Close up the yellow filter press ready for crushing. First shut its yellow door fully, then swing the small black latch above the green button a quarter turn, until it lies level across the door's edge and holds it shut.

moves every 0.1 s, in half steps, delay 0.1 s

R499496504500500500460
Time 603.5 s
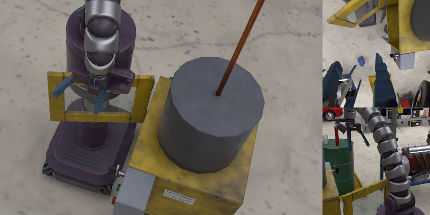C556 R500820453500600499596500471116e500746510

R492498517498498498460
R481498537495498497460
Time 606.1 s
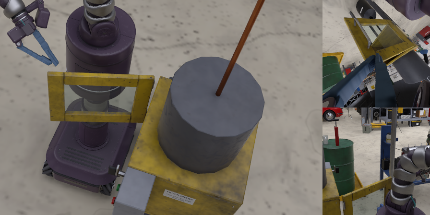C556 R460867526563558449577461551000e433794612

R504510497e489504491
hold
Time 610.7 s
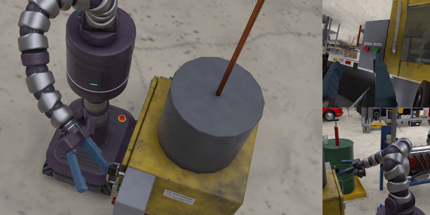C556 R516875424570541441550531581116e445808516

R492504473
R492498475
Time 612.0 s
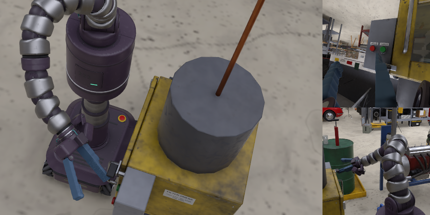C556 R514874417568541440552531580116e448804509

R469506524
R456504534
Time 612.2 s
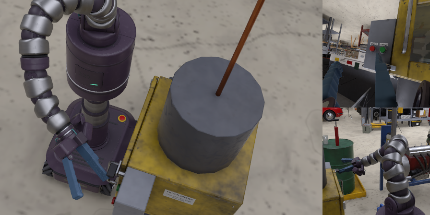C556 R513874418568541439552531580116e447804509

R444498544
R440492551
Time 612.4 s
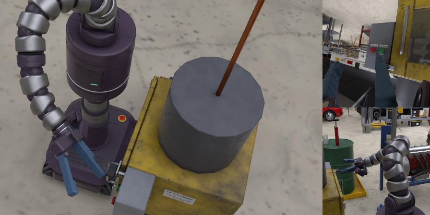C556 R508875421568541439552532579116e443805513

R441486557
R443486554
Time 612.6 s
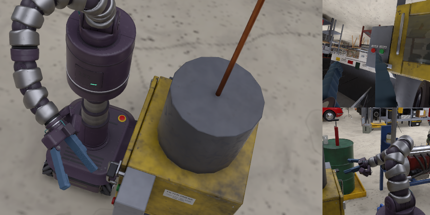C556 R501874427568540439553532579116e437804519

R450488547
R464490535
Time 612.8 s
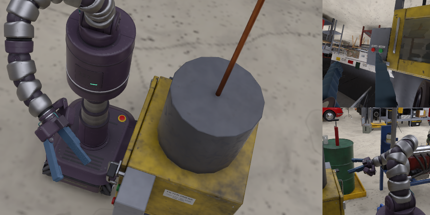C556 R495873432568540438553532579116e433803525

R485494520
R497498508e499490490
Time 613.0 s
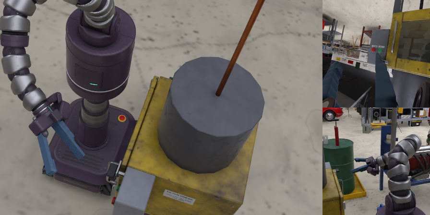C556 R490871437568541439552532579116e430801530

Re500494488
hold
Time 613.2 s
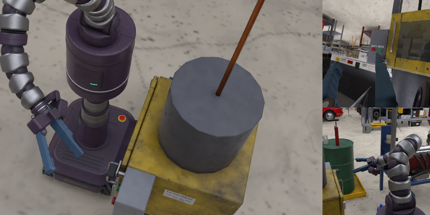C556 R490871437568541439552531579116e430800529

hold
hold
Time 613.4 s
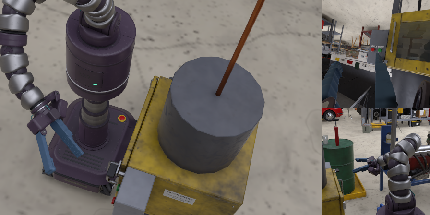C556 R490872437568541440552531580116e430800528

hold
hold
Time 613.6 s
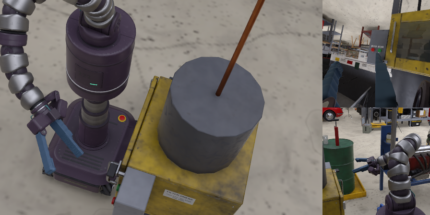C556 R490872437568541440552531580116e430800528

hold
hold
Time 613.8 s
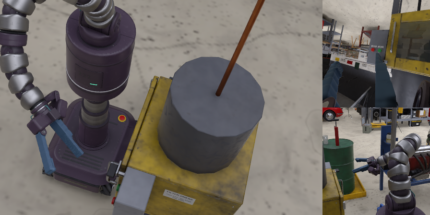C556 R490872437568541440552531580116e430800528

hold
hold
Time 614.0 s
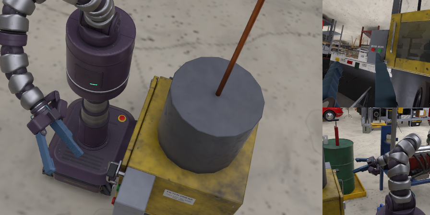C556 R490872437568541440552531580116e430800528

done
